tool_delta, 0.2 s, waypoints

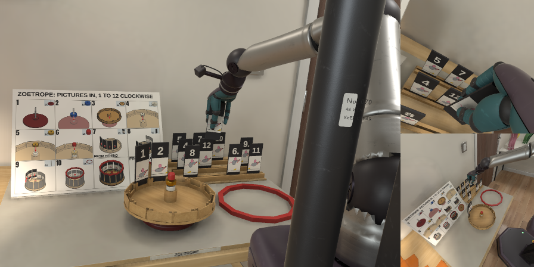R 57 262 1088, -7 100 2, -23 -3 97, 0, tips 15 39 124, 22 55 126, 4 53 125, -13 50 122, -27 49 109. Base. Camera 460, 2 26 97, 100 -8 0

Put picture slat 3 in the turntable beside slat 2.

R549447501500503511501t500509497i499494498m500498499r500499499l500500500
